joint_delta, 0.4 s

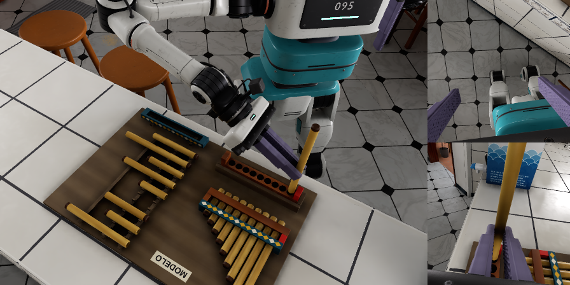R joints 114 82 -120 124 -73 24 159, 493 -196 1040, 56 66 -50, 76 -65 0, 14. L joints 138 32 -91 110 -43 98 -98, 289 98 1200, 0 0 -100, 0 -100 0, 128. Torso joints 372. Base. Camera 894 -470 1668, -62 14 -77, 17 98 4

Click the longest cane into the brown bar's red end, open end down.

R491500497500497492494486 B500500500
